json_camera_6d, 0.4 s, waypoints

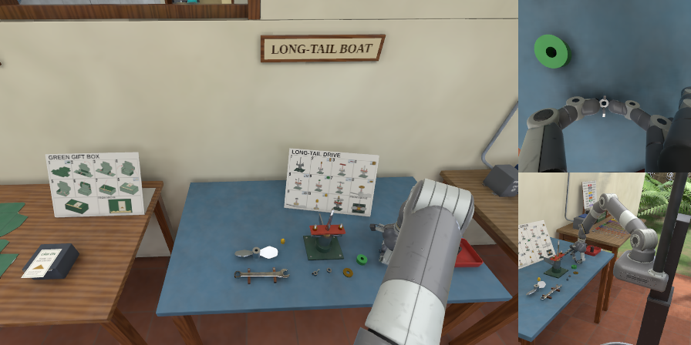R 522 340 1040, -5 71 70, 44 -61 66, 12, tips 0 -19 158, 30 125 157, 0 16 160, -30 121 160. Base. Camera 927, 0 -78 -63
{"arm": {"position": [0.522, 0.340, 1.040], "rotation": [-0.897, -0.337, 0.285, 0.439, -0.615, 0.655], "gripper": 0.012, "thumb": [0.000, -0.019, 0.158], "index": [0.030, 0.125, 0.157], "middle": [0.000, 0.016, 0.160], "ring": [-0.030, 0.121, 0.160]}, "base": [0.000, 0.000, 0.000]}

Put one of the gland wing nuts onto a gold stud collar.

{"arm": {"position": [0.522, 0.340, 1.040], "rotation": [-0.897, -0.337, 0.285, 0.439, -0.615, 0.655], "gripper": 0.000, "thumb": [0.000, -0.018, 0.158], "index": [0.030, 0.123, 0.159], "middle": [0.000, 0.011, 0.159], "ring": [-0.030, 0.124, 0.157]}, "base": [0.000, 0.000, 0.000]}
